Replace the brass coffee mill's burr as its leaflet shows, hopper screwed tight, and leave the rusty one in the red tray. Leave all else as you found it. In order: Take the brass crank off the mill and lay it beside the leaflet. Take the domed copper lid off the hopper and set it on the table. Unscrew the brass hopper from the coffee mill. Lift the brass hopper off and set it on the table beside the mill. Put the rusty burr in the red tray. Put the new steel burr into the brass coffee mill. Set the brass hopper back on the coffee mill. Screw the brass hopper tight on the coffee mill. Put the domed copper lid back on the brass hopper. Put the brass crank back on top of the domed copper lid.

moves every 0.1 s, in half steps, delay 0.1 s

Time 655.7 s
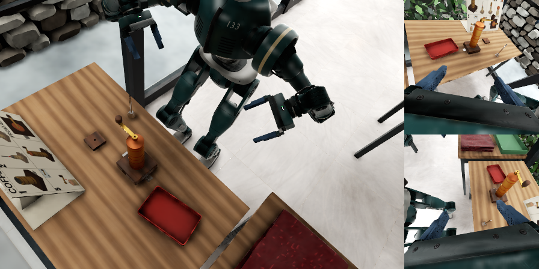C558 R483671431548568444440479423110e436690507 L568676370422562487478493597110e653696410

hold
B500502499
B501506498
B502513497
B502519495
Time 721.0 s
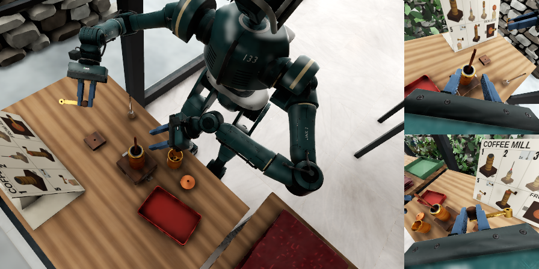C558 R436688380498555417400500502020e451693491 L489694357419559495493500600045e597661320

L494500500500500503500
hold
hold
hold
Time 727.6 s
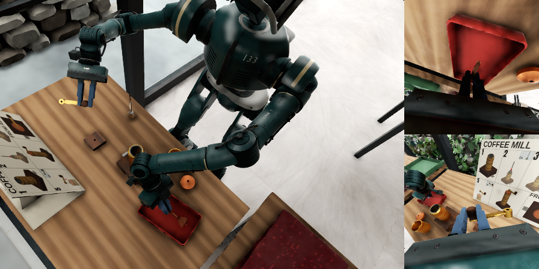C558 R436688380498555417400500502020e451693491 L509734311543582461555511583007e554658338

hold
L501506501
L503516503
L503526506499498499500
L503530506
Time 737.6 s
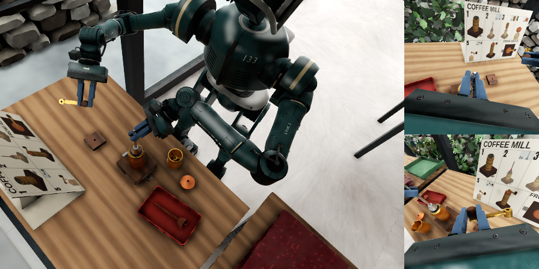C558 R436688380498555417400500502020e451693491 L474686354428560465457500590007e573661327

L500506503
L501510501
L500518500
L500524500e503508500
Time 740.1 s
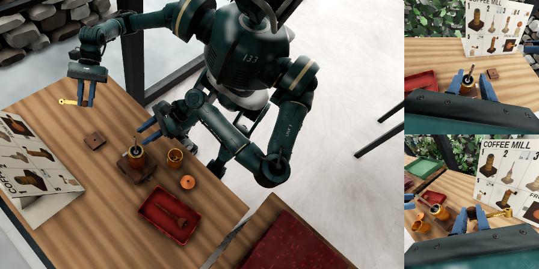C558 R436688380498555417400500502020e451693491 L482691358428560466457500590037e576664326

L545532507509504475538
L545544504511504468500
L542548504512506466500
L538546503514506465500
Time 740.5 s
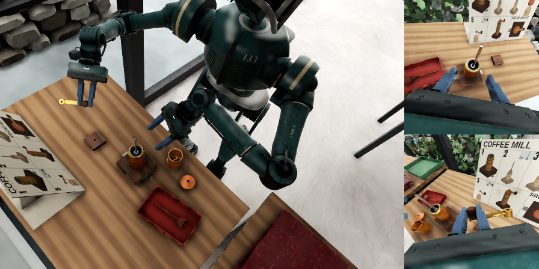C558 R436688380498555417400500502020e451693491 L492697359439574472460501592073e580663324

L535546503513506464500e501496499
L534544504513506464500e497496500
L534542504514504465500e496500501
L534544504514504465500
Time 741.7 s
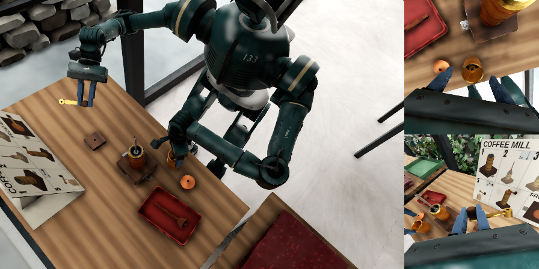C558 R436688380498555417400500502020e451692491 L511726362500600500472500596084e577669326

hold
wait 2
L501508501
L503516503
L503528503
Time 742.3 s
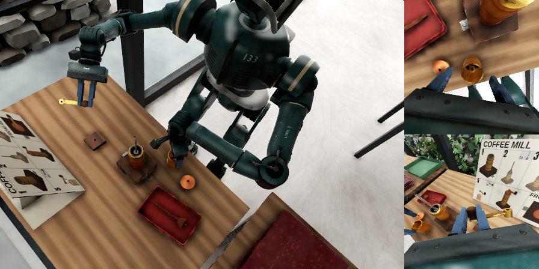C558 R436688380498555417400500502020e451692491 L511727362500600500472500596084e577669326

L503536503
L501538504
L500534503
L501528501
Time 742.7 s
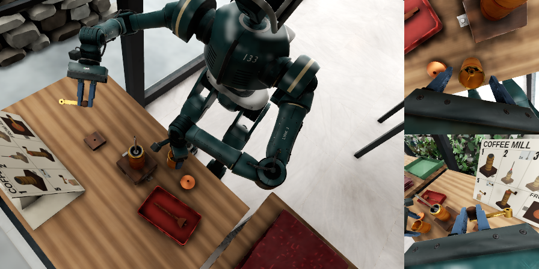C558 R436688380498555417400500502020e451692491 L512734363500600500472500596084e578673327

L501520499
hold
L500502500
L500500500500500500460
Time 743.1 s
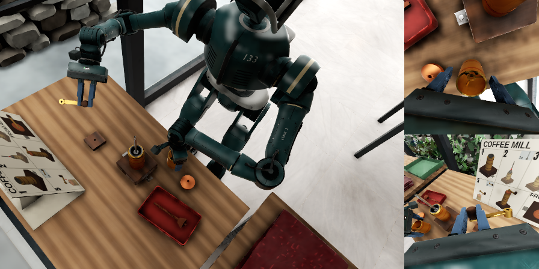C558 R436688380498555417400500502020e451692491 L512738363500600500472500596084e578675328

L500500500500500500460
L500500500500500500460
L500500500500500500460
L500500500500500500460
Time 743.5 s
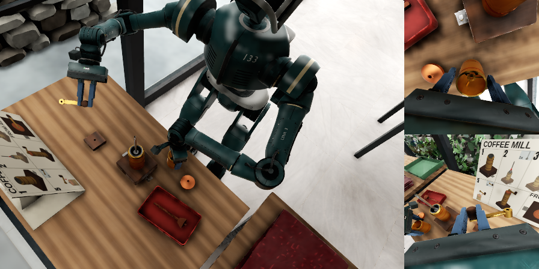C558 R436688380498555417400500502020e451692491 L512738363500600500472500596066e578675328

L500500500500500500460
L500500500500500500490
L500500500500500500490
L500500500500500500490
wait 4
L500488500
L499474499
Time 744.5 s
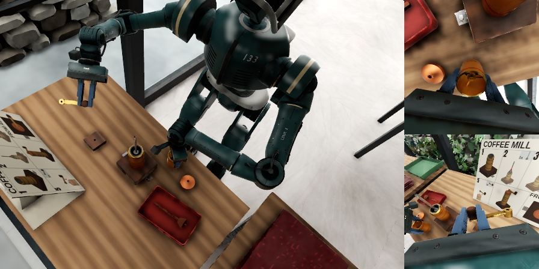C558 R436688380498555417400500502020e451692491 L512738363500600500472500596054e578675328

L496450490500494500500
L492428480500486500500
L485416470500480500500
L479412465499476499500
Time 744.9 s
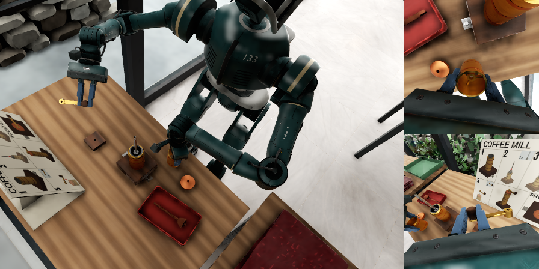C558 R436688380498555417400500502020e451692491 L511728360499600500467500594054e578670326

L473410462499474499500
L469410464500470500500
L464412468500466500500
L460412472500466500500
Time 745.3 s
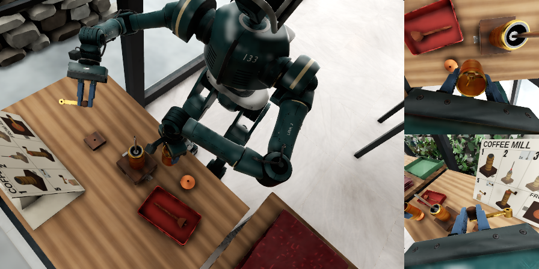C558 R436688380498555417400500502020e451692491 L505708352500600500448500586054e575660326

L455412479499466501500
L451414486499466501500e458434523
L446416495499468499500e454426532
L442420505499470499500e445434543
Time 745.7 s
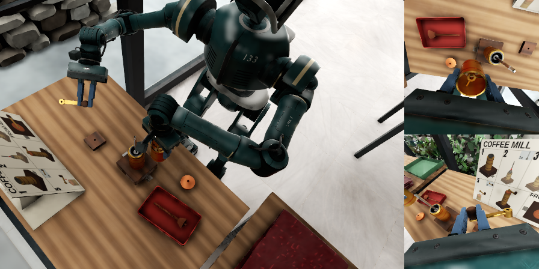C558 R436688380498555417400500502020e451693491 L496688348500600500428500569054e567648330

L441432519499476501500e446442548
L444450528499480501500e450450552
L452474528499484501500
L464498526499490501500
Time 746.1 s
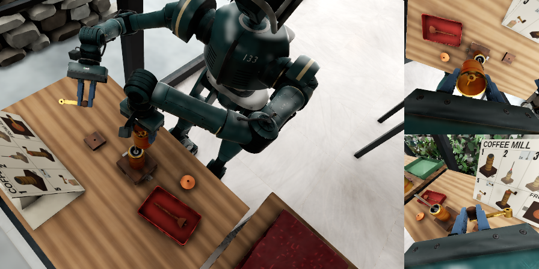C558 R436688380498555417400500502020e451693491 L483673351500600500415500553054e555635340

L480518516500494503500
L491534508501496501500
L498542504500496500500
L500544503
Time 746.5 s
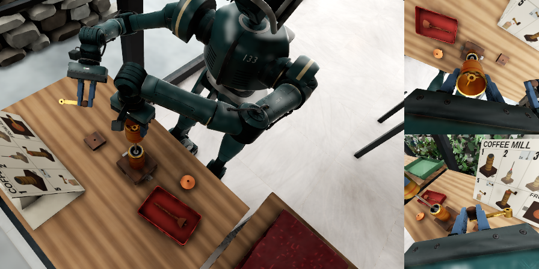C558 R436688380498555417400500502020e451693491 L478677355500600500412500548054e550636344

L500536500500500500500
L500526500
L500514500
hold
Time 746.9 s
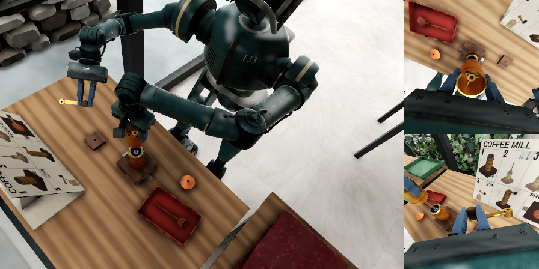C558 R436688380498555417400500502020e451693491 L477685356500600500412500548054e550640343

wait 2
L500500500
L500502500
L500506500
L500510500501500501500
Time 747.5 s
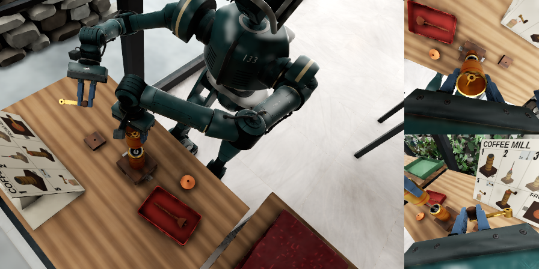C558 R436688380498555417400500502020e451693491 L477686356500600500412500548054e551640343

L500518500
L500528500
L500544500
L500558500
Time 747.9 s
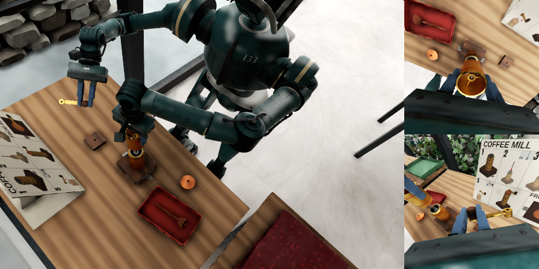C558 R436688380498555417400500502020e451693491 L477690356499600500412499548054e551643342

L500556500
L500544500
L500530500
L500518500
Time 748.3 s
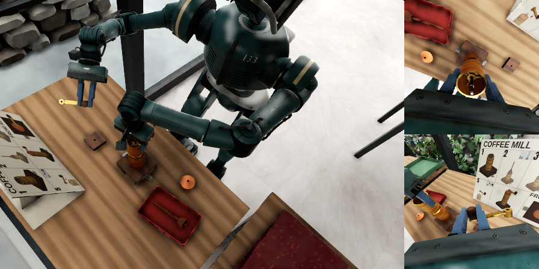C558 R436688380498555417400500502020e451693491 L477702356499600500412499548054e551649341

hold
hold
L501502501500516500500
L501502501500538500500
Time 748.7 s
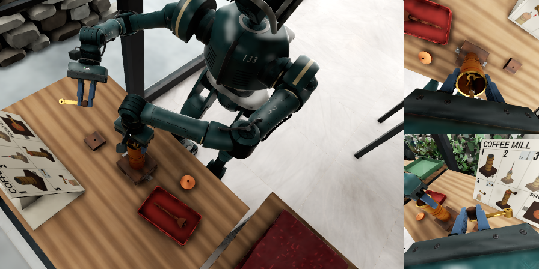C558 R436688380498555417400500502020e451693491 L477704356499600500412499548054e551650341

L501502501500566500500
L501502501500592500500
L501502501500602500500
L501502499500604500500
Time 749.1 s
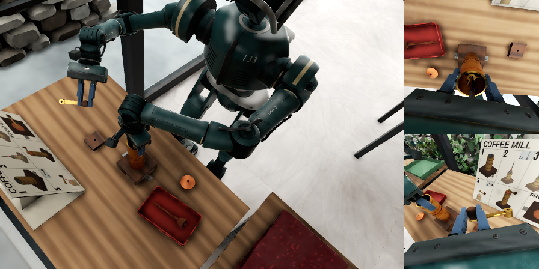C558 R436688380498555417400500502020e451693491 L477704356499600500444499583054e551650341

L501502499500606500500
L501502499499604499500
L501502499499602499500
L501502499499604499500
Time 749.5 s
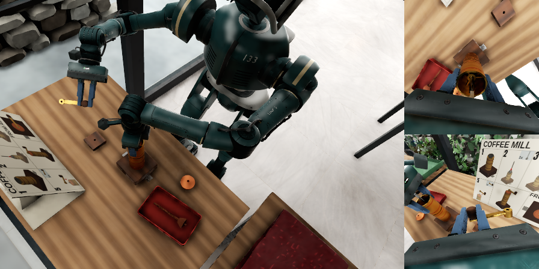C558 R436688380498555417400500502020e451693491 L477704356499600501520500598054e551650341

L501502499499604499500
L501502499499604499500
L501502499500602500500
L501502499500602500500
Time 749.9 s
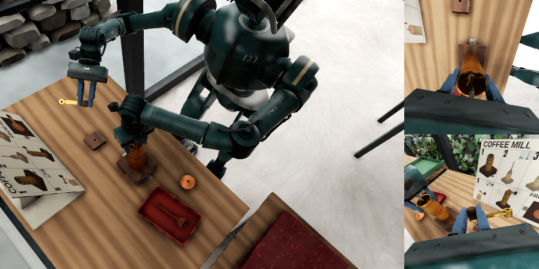C558 R436688380498555417400500502020e451693491 L477705356500600501585500553054e551651341

L501502499499604501500
L501502499499604501500
L501502499499604501500
L500502497499604501500
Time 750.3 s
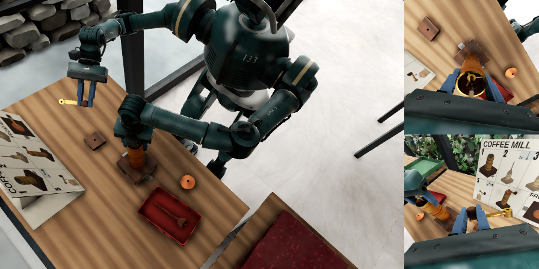C558 R436688380498555417400500502020e451693491 L477705356500600501597500477054e551651341

L499500499499604501500
L499500499499604501500
L499500499499602501500
L499500499500598500500
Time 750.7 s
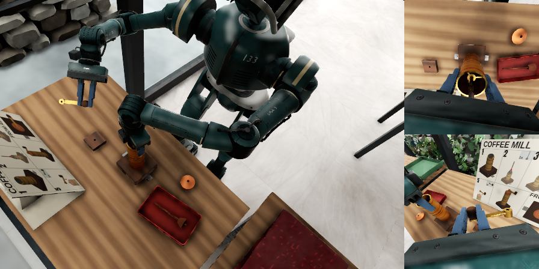C558 R436688380498555417400500502020e451693491 L477705356500600501552501414054e551651341

L500502500500574500500
L500502500500544500500
L500502500500520500500
hold
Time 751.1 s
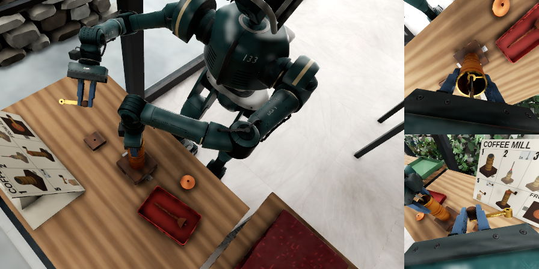C558 R436688380498555417400500502020e451693491 L477705356500600500498500400054e551651341

hold
L500502500500500500515
hold
hold
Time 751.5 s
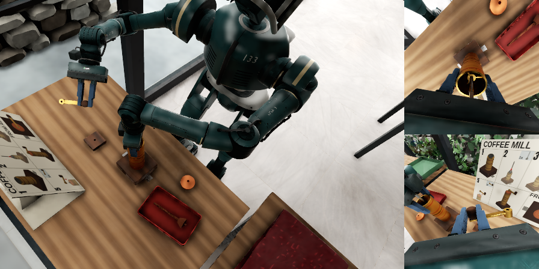C558 R436688380498555417400500502020e451693491 L477705356500600500496500400060e551651341

hold
L500500500500496500500
L500500500500482500500
L500500500500464500500
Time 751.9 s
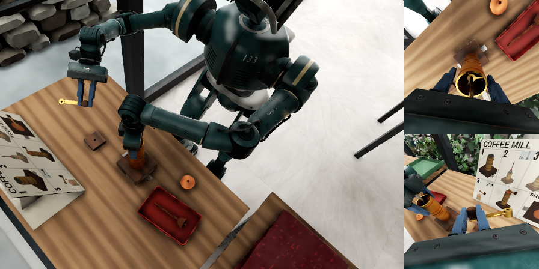C558 R436688380498555417400500502020e451693491 L477705356500600500497500400069e551651341

L500500500499436501500
L500500500499410501500
L500500500500398500500
L500500500501398501500
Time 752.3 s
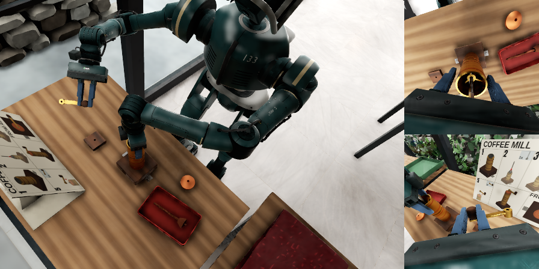C558 R436688380498555417400500502020e451693491 L477705356500600500543500410069e551651341

L500500500501398501500
L500500500500396500500
L500500500500396500500
L500500500500398500500
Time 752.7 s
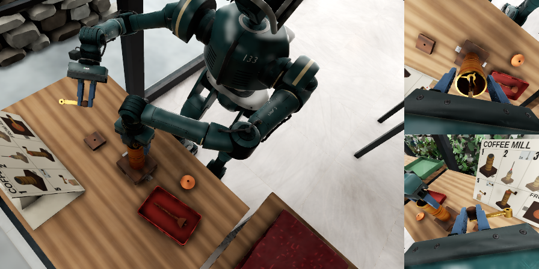C558 R436688380498555417400500502020e451693491 L477705356500600500594500467069e551651341

L500500500500398500500
L500500500500398500500
L500500500500396500500
L500500500500396500500
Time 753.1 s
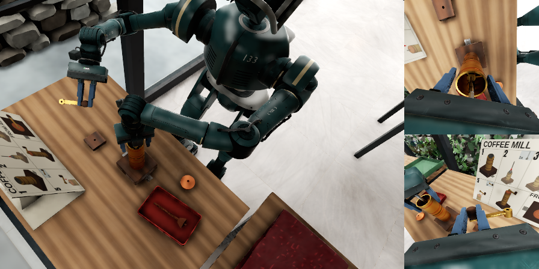C558 R436688380498555417400500502020e451693491 L477705356500600500590500544069e551651341

L500500500500398500500
L500500500500398500500
L500500500500398500500
L500500500500398500500
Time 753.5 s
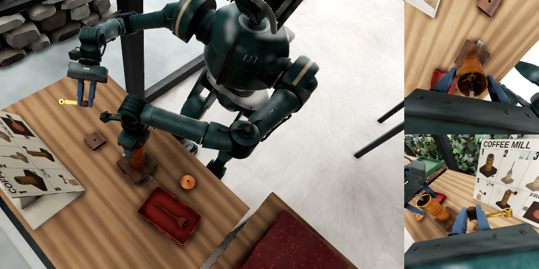C558 R436688380498555417400500502020e451693491 L477705356500600500531500595069e551650341

L500500500499396501500
L500500500499396501500
L500500500500398500500
L500500500500398500500
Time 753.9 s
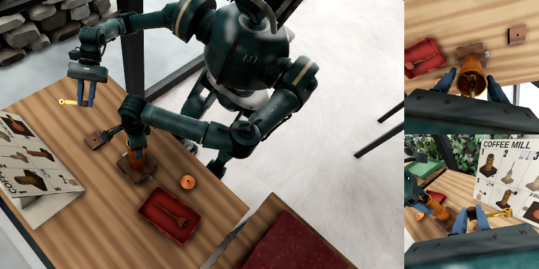C558 R436688380498555417400500502020e451693491 L477705356500600500454500589069e551650341

L500500500500398500500
L500500500500398500500
L500500500500396500500
L500500500500396500500
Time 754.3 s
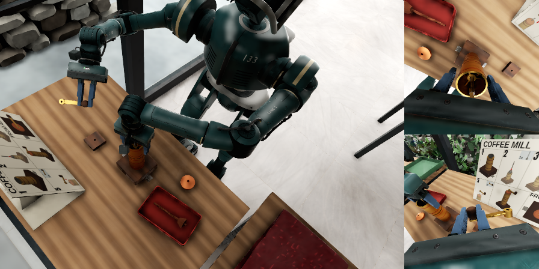C558 R436688380498555417400500502020e451693491 L477705356500600500405500530069e551650341

L500500500500398500500
L500500500500398500500
L500500500500398500500
L500500500500402500500
